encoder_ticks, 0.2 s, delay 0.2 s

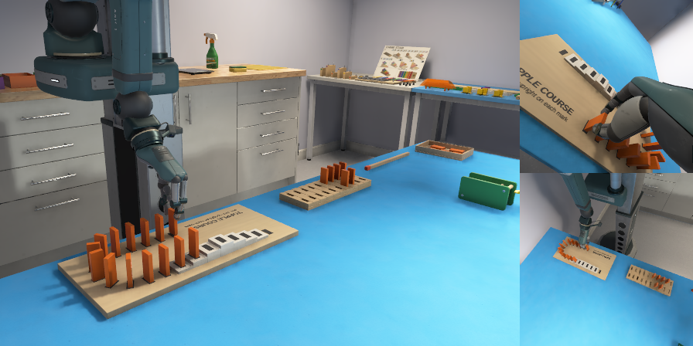R joints -88 53 133 -45 -2, 58 413 66, 3 3 -100, -1 100 3, 8, tips 15 30 124, 15 63 125, 6 44 69. Torso joints 722. Base. Camera 510 1151 433, -65 -69 -31, -73 68 2
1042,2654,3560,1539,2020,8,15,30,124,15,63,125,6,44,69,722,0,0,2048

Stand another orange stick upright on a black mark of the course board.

1042,2663,3556,1533,2020,0,16,32,124,15,60,125,6,44,68,722,0,0,2048
